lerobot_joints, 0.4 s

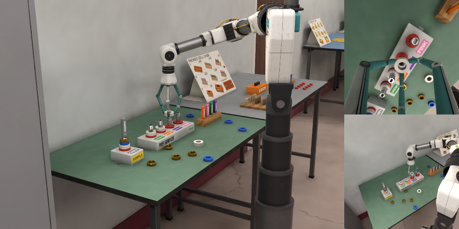R joints 59 66 -75 86 -102 75 46, 498 -399 123, 1 0 -100, -90 44 -1, 41, tips 0 -26 199, 24 15 199, -23 14 199. Torso joints 474. Base. Camera 181 1844 795, 13 -95 -29, -99 -13 -2
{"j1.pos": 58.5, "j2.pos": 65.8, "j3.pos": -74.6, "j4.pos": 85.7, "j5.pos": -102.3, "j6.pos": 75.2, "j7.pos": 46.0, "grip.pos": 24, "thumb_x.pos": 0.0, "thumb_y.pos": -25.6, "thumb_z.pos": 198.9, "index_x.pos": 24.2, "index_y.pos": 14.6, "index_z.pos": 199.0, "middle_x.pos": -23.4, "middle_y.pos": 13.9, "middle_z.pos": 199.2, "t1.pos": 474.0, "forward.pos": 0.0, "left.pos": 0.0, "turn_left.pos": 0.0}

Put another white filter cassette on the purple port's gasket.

{"j1.pos": 56.6, "j2.pos": 64.4, "j3.pos": -75.2, "j4.pos": 83.4, "j5.pos": -103.1, "j6.pos": 72.6, "j7.pos": 45.3, "grip.pos": 15, "thumb_x.pos": 0.0, "thumb_y.pos": -16.4, "thumb_z.pos": 196.7, "index_x.pos": 11.1, "index_y.pos": 5.9, "index_z.pos": 195.0, "middle_x.pos": -8.5, "middle_y.pos": 5.9, "middle_z.pos": 195.2, "t1.pos": 474.0, "forward.pos": 0.1, "left.pos": -0.1, "turn_left.pos": 0.0}
